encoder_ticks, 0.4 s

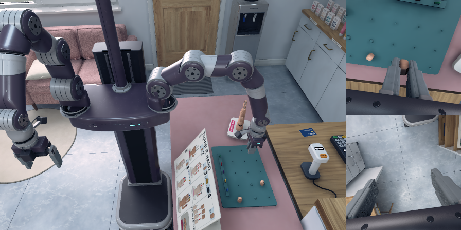R joints 9 -3 25 118 0 40 -9, 342 -230 409, 0 0 -100, 0 100 0, 94. L joints 78 55 18 86 1 21 9, 151 603 165, 1 0 -100, -100 4 -1, 16. Torso joints 901. Base. Camera 834 220 1105, -71 1 -70, 4 100 -3
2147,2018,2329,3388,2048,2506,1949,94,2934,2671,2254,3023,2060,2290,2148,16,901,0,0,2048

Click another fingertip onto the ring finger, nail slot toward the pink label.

2147,2018,2329,3389,2048,2506,1949,94,3082,2584,2236,3064,2053,2360,2354,0,901,0,0,2048
